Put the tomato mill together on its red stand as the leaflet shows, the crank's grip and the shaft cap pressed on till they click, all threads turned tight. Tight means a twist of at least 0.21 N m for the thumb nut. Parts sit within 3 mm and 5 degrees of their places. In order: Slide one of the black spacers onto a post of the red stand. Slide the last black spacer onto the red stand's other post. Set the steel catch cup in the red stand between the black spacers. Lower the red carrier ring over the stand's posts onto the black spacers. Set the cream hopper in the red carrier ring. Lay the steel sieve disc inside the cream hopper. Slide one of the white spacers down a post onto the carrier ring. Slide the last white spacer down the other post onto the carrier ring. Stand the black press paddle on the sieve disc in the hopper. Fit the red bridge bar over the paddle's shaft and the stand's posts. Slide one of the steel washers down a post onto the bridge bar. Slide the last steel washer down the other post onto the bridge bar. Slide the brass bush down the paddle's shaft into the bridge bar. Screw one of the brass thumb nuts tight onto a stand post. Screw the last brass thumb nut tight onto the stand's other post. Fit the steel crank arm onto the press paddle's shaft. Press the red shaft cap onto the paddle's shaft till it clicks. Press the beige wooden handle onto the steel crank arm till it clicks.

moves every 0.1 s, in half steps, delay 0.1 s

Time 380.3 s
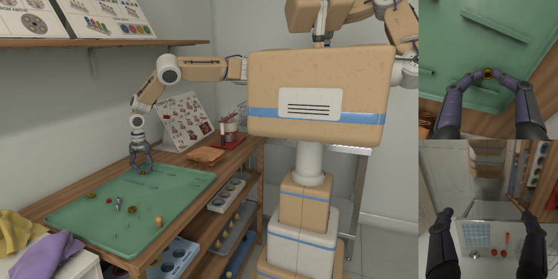C519 R622549542500600500412500547126t500426646i500574647e660471500 L420627510500600500400500510014t500515645i500485646e462518499

L502494498t500488495
L502490498i500518492
L502482500
L505474503
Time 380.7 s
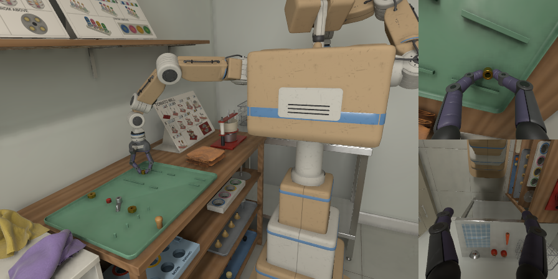C519 R622549542500600500412500547126t500426646i500574647e660471500 L420626510500600500400500510013t500515645i500485646e462517498

L513464516
L519454530
L529446546
L537442557500502500500
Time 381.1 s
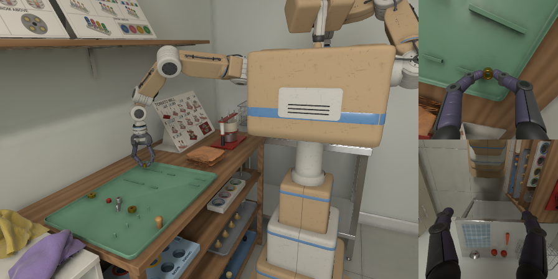C519 R622549542500600500412500547126t500426646i500574647e660471500 L422618514499600500400499510013t500515645i500485646e463511498

L544440564500504498500e510456513
L551440569500504498500
L556440572500506498500
L560442574500506500500
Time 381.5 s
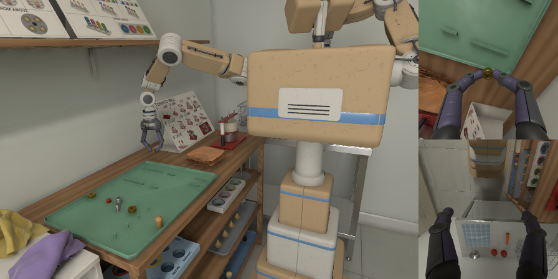C519 R622549542500600500412500547126t500426646i500574647e660472500 L432606528499600499401499512013t500515645i500485646e466500500

L564444575502506498500
L566446573502506498500
L565450571502506498500
L567454571500508498500
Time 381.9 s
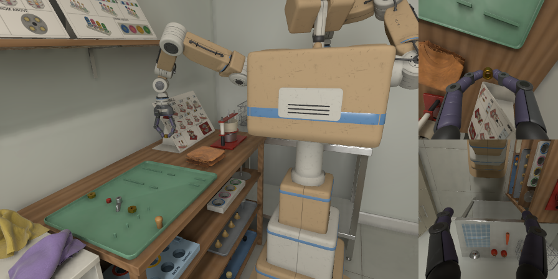C519 R622549542500600500412500547126t500426646i500574647e660472500 L445594544499600500401499517013t500515645i500485646e468491505

L569456570500508498500
L571458570502506498500
L575458569502506498500e500494540
L577462567502506500500
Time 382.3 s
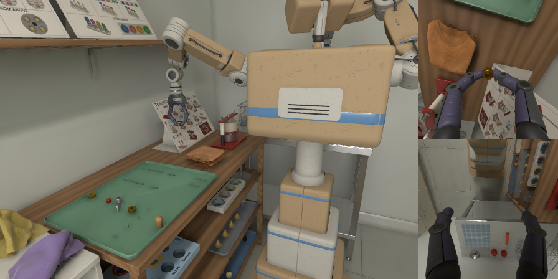C519 R622549542500600500412500547126t500426646i500574647e660472500 L460586560499600500402499522013t500515645i500485646e470486512

L579464567502506500500
L583466566500508498500
L585468566500508498500
L585472564502506498500
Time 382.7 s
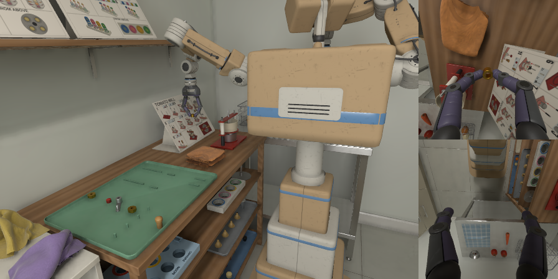C519 R622549542500600500412500547126t500426646i500574647e660471500 L477578574499600499404499527013t500515645i500485646e471485523

L586476560502506498500
L588478559502508500500
L590480559502508500500
L592482559500506498500
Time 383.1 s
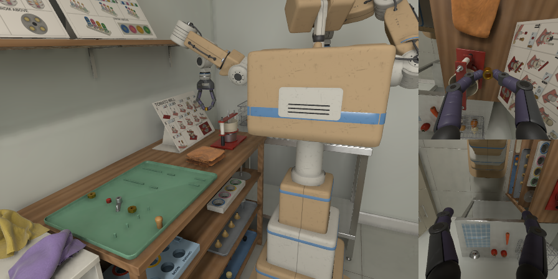C519 R622549542500600500412500547126t500426646i500574647e660471500 L495574587499600500405499532013t500515645i500485646e475486538

L593488555500504498500
L588492549502504498500
L577496541
L566500532
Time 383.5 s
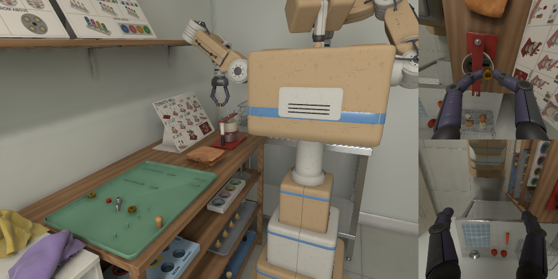C519 R622549543500600500412500547126t500426646i500574647e660471500 L514573599499600499406499534013t500515645i500485646e485484554

L550504523502502498500
L532504513
L517502505
L508500501502502500500
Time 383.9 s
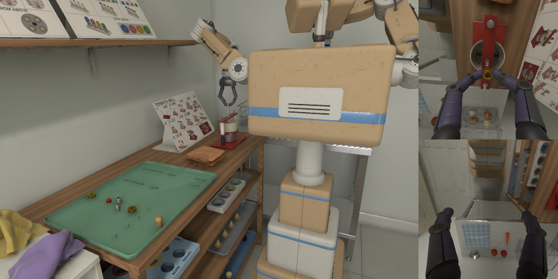C519 R622549542500600500412500547126t500426646i500574647e660471500 L523574603499600499406500535013t500515645i500485646e494482561

hold
hold
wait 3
L499498496
hold
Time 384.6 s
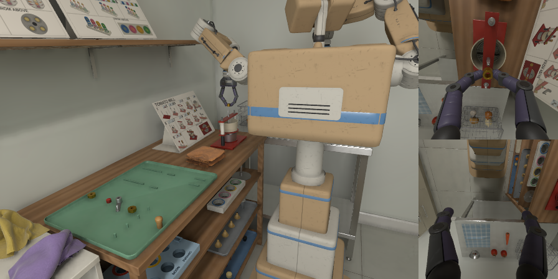C519 R622549542500600500412500547126t500426646i500574647e660471500 L524575604500600500407500536013t500515645i500485646e494482562

L499496496
hold
L501496496
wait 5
L499498496
L499498494
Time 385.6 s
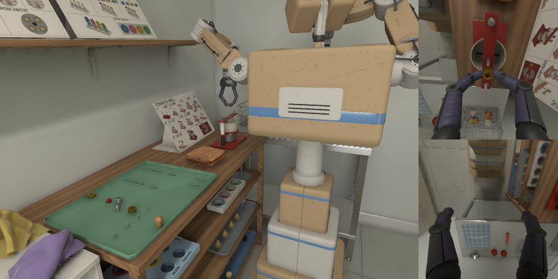C519 R622549542500600500412500547126t500426646i500574647e660471500 L523575603500600500407500536013t500515645i500485646e494483562

L499500492
L498502490
L498506490
L498510490
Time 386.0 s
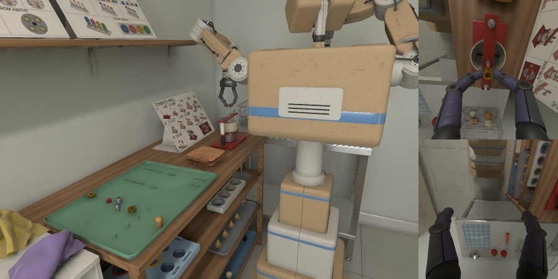C519 R622549542500600500412500547126t500426646i500574647e660471500 L523575603500600500407500536013t500515645i500485646e493483562

L499514494498500500500
L499516496
L499516496
L499516496
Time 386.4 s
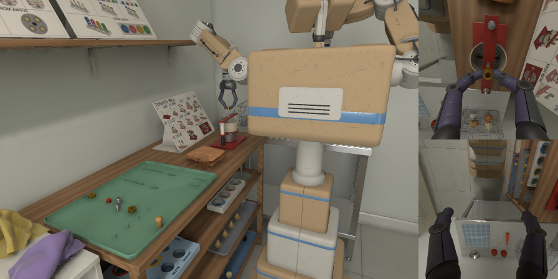C519 R622549542500600500412500547126t500426646i500574647e660471500 L523579602499600499407500536013t500515645i500485646e493485563

L501514496
L502512498
L502508498
L501506496
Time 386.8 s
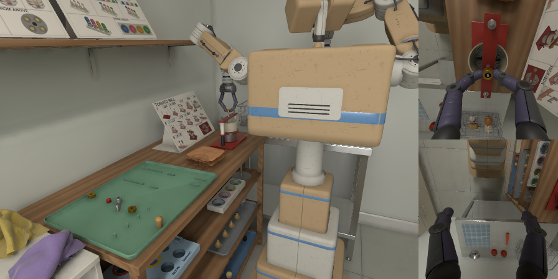C519 R622549542500600500412500547126t500426646i500574647e660471500 L523583602499600499407500536013t500515645i500485646e493486564

L501504496
hold
hold
hold
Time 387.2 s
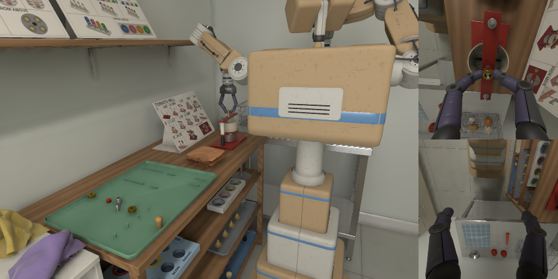C519 R622549542500600500412500547126t500426646i500574647e660471500 L523584602499600499407500536013t500515645i500485646e493487565

L499500496
L499504496
L500506498
L502506498
hold
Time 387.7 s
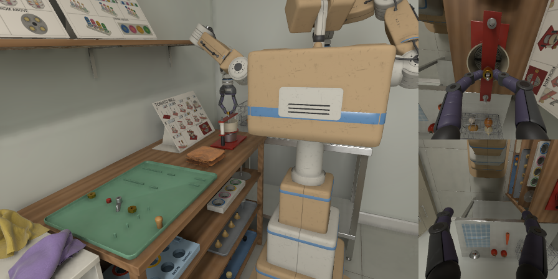C519 R622549542500600500412500547126t500426646i500574647e660471500 L522585602499600499407500536013t500515645i500485646e492488565

hold
hold
L499504496
L499510496
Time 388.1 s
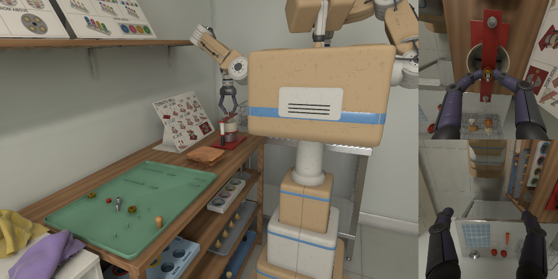C519 R622549542500600500412500547126t500426646i500574647e660471500 L523586602500600499407500536013t500515645i500485646e493488565

L500510498
L502508498
hold
hold
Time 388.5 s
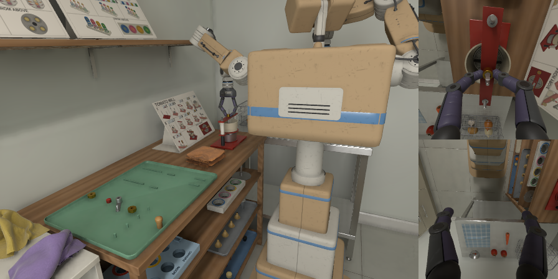C519 R622549542500600500412500547126t500426646i500574647e660471500 L523589602499600499407500536013t500515645i500485646e493489566

hold
Lt500490496i500513495
Lt500497499i500505499
Lt500501500i500499500
Lt500503500i500497500
Lt500505500i500495500
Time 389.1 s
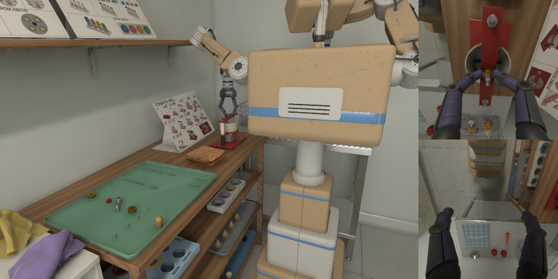C519 R622549542500600500412500547126t500426646i500574647e660471500 L523589602500600499407500536015t500516646i500484646e493490566

hold
hold
Lt500502500
Li500499500
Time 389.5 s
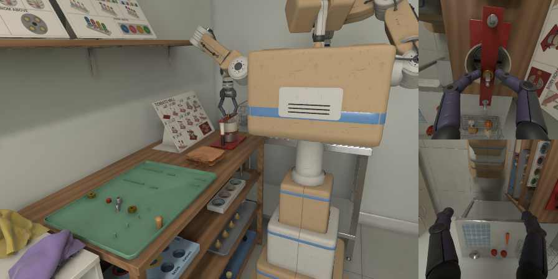C519 R622549542500600500412500547126t500426646i500574647e660471500 L523589602500600499407500536025t500521646i500479646e493490566

hold
Lt500501500i500499500
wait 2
L499486496t500507500i500493500
L499472496
L501452496i500494500
L502438498
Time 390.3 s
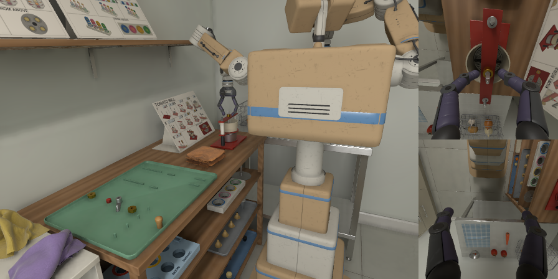C519 R622549542500600500412500547126t500426646i500574647e660471500 L522587602500600499407500536037t500528646i500474646e492488565

L502434498
L502436498
L501452496
L501466496
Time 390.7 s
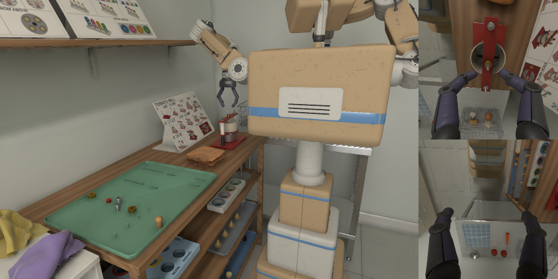C519 R622549542500600500412500547126t500426646i500574647e660471500 L523574602500600499407500536041t500529646i500471646e493482561

hold
hold
L500496498
hold
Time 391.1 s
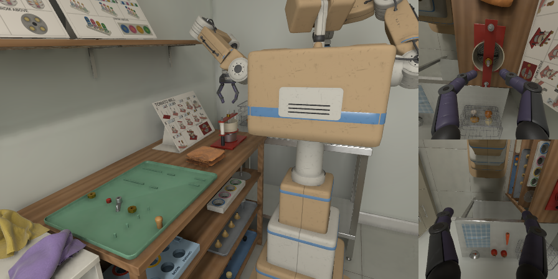C519 R622549542500600500412500547126t500426646i500574647e660471500 L523570602499600499407500536041t500529646i500471646e493480559

hold
B493501500
B481503500
B467505500
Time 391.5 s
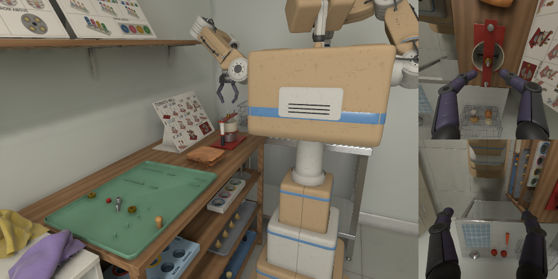C519 R622549542500600500412500547126t500426646i500574647e660471499 L522570602499600498407500536041t500529646i500471646e493480558

B455507500
B446508500
B441509500
L504498499 B438509500
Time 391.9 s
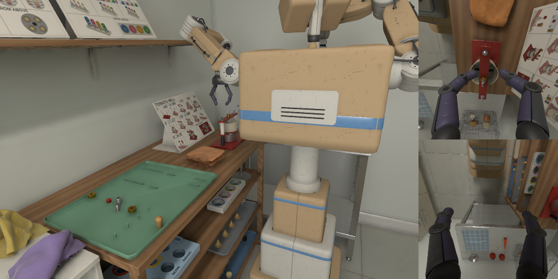C519 R610549527500600500412500547126t500426646i500574647e649471485 L511570586500600499407500536041t500529646i500471646e481480543

B437509500
B441509500
B450508500
B459506500
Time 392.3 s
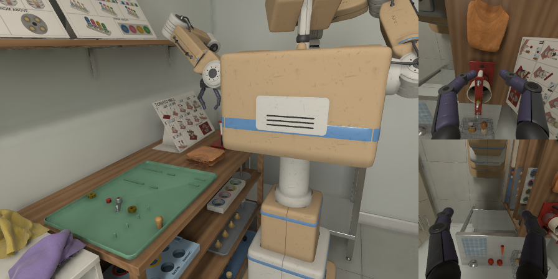C519 R595549506500600500412500547126t500426646i500574647e634471465 L496570566500600499407500536041t500529646i500471646e467480524

B472504500
B486502500
hold
hold
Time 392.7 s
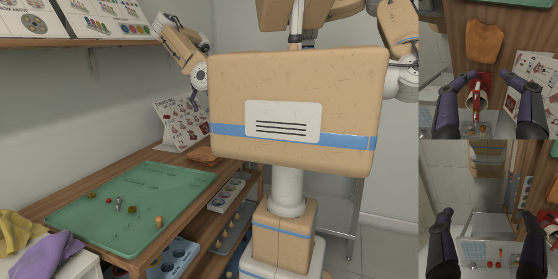C519 R587549496500600500412500547126t500426646i500574647e626471454 L488570555500600499407500536041t500529646i500471646e460480514

hold
hold
hold
hold
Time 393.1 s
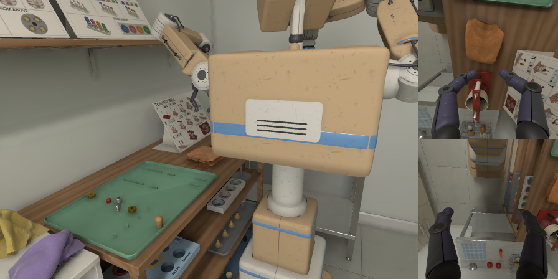C519 R588549497500600500412500547126t500426646i500574647e626471454 L489570556499600499407500536041t500529646i500471646e459480513

hold
hold
hold
hold
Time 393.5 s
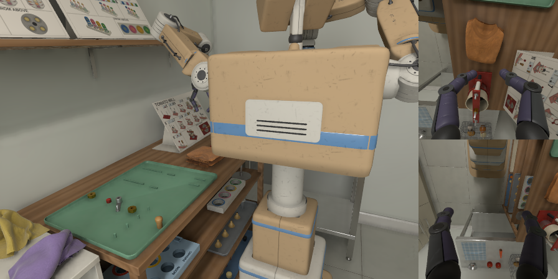C519 R588549497500600500412500547126t500426646i500574647e626471454 L489570556499600499407500536041t500529646i500471646e459480513

L499494494
L495494495
L486496490
L473498484
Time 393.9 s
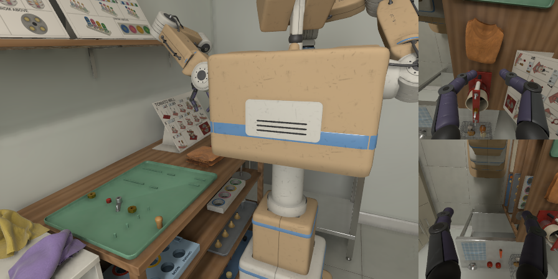C519 R588549496500600500412500547126t500426646i500574647e626471454 L488570556499600499407500536041t500529646i500471646e459480513

L456506474500498500500
L443514468500494500500
L429520458500486502500e452522461
L420526452500478502500e454514450
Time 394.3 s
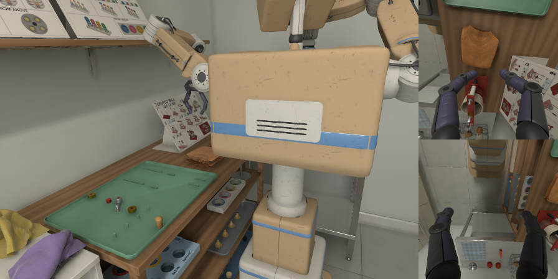C519 R588549496500600500412500547126t500426646i500574647e626471454 L479572552500600499406500534041t500529646i500471646e451484508

L415530446500468502500e453518442
L412532443500460502500e454522438
L412534439500456500500e462518437
L413534436500454502500
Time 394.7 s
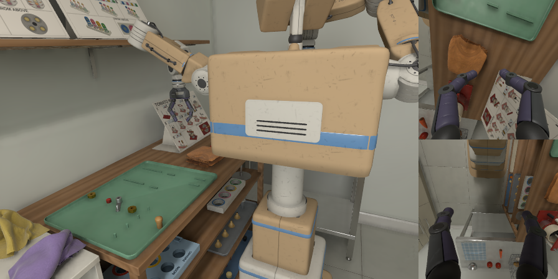C519 R588549496500600500412500547126t500426646i500574647e626471454 L462578542500600499401500513041t500529646i500471646e441488496

L415532436500454502500
L415532434498454502500
L415532432498456502500
L417532432500454502500
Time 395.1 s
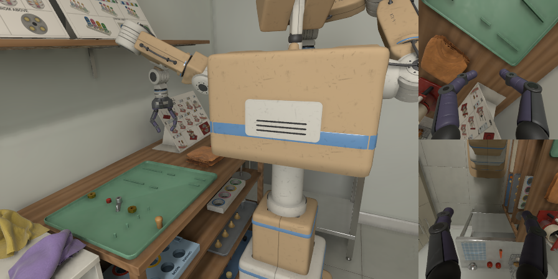C519 R588549496500600500412500547126t500426646i500574647e627471455 L443586529501600499402501480041t500529646i500471646e436489482

L421530431500456502500
L420532427500456502500
L420532427500454502500
L422530425500454502500
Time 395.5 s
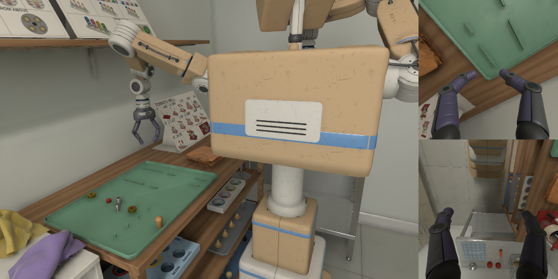C519 R588549496500600500412500547126t500426646i500574647e627471455 L426594515501600499414500450041t500529646i500471646e434490471

L423528423500456502500
L425528422500456502500
L429528422500456502500
L429528420500454502500
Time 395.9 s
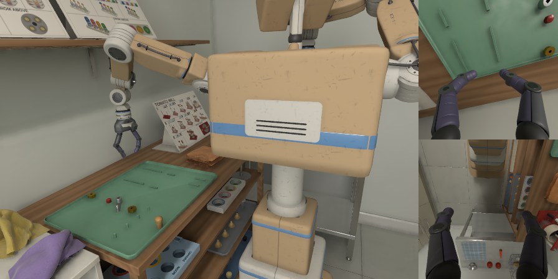C519 R588549496500600500412500547126t500426646i500574647e627471455 L409601500501600500435500424041t500529646i500471646e432494463

L433528419500456502500
L435528417500458502500
L439526416500466502500
L443524420498474502500
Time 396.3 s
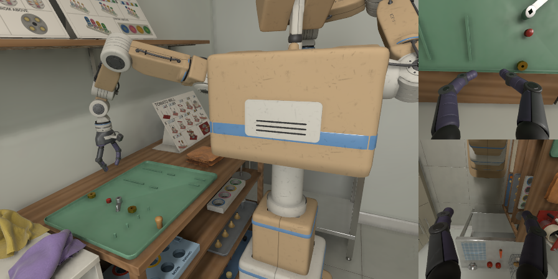C519 R588549496500600500412500547126t500426646i500574647e627471455 L394607483500600500462501407041t500529646i500471646e430501457

L453522428498480502500
L465518441500486502500e492542489
L475514453500490502500e493538493
L483512466498492500500
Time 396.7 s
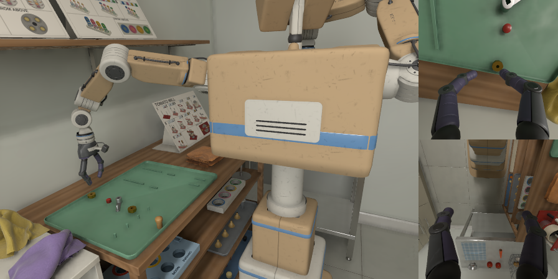C519 R588549496500600500412500547126t500426646i500574647e627471455 L384613469500600500477500403041t500529646i500471646e429509454

L491508483
L499504494500498502500
L502500498
hold
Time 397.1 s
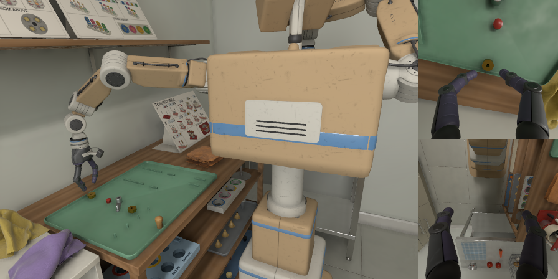C519 R588549496500600500412500547126t500426646i500574647e626471454 L381615464500600500481500402041t500529646i500471646e428513453

hold
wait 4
L504498499
hold
hold
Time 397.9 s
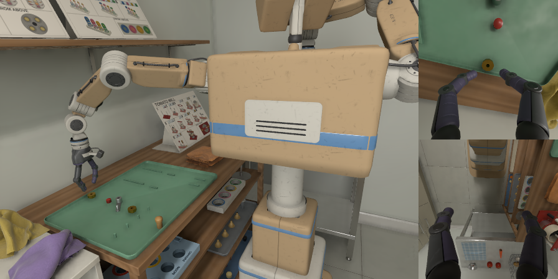C519 R588549496500600500412500547126t500426646i500574647e626471454 L381615464500600500481500402041t500529646i500471646e428513453

L502496498
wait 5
L502512498
L500526498500502498500
L500538500
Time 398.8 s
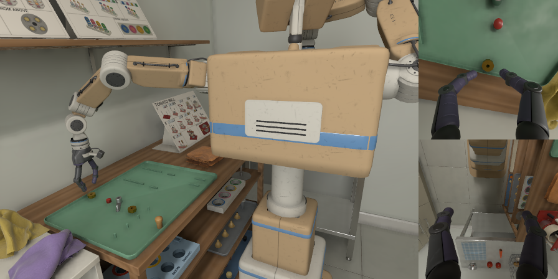C519 R588549496500600500412500547126t500426646i500574647e626471454 L381616464500600500481500402041t500529646i500471646e428514453

L500542500500502500500
L502534498
L502520498
L502510498
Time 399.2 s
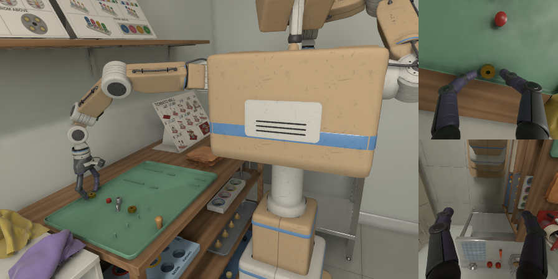C519 R588549496500600500412500547126t500426646i500574647e626471454 L381625464501600500480500402041t500529646i500471646e427521455

hold
hold
Lt500495500i500504500
hold
Lt500495500i500504500
